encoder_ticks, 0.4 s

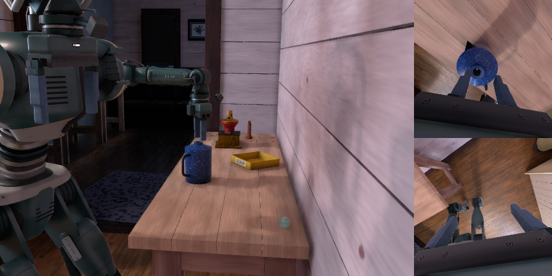R joints -14 129 35 123 -50 82 -133, 331 -252 365, 0 0 -100, 0 -100 0, 110. L joints 102 114 -103 119 -96 90 -131, 246 514 172, 1 1 -100, 70 -72 0, 47. Torso joints 383. Base. Camera 790 -777 460, -36 91 -21, 93 37 1
1884,3519,2448,3447,1482,2978,538,110,3205,3347,874,3398,959,3069,561,47,383,0,0,2048

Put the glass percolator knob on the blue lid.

1884,3519,2448,3447,1482,2978,538,110,3181,3171,852,3376,980,3017,665,47,383,0,0,2048
